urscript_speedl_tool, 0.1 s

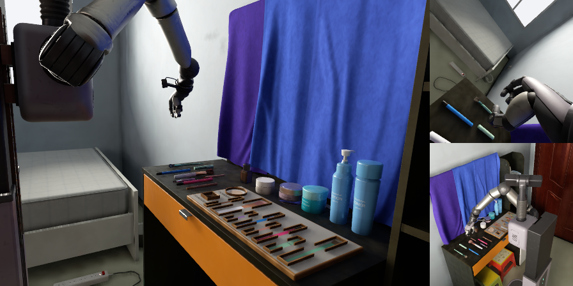R -144 103 1064, 0 100 0, -45 0 89, 12, tips 15 22 90, 14 57 91, 5 36 62, -9 34 55. Base. Camera 1061, 1 18 98, 100 -3 0

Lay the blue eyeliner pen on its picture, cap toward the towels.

speedl(in_tool([0.003, 0.003, 0.075, 0.00, 0.00, 0.00]), a=5)
rq_move(215)
set_thumb([0.000, 0.000, 0.000])
set_index([0.000, 0.000, 0.000])
set_middle([0.000, 0.000, 0.000])
set_ring([0.000, 0.000, 0.000])
set_base([0.000, 0.000, 0.00])
